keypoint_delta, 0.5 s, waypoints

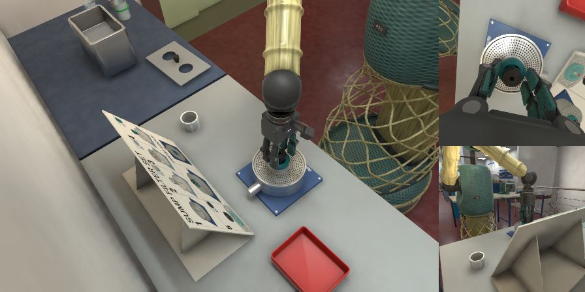R 75 754 548, 0 100 -1, -78 0 -63, 50. Camera 875, -9 79 61, 99 11 0

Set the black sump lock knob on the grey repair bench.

R501499500511500481488500520
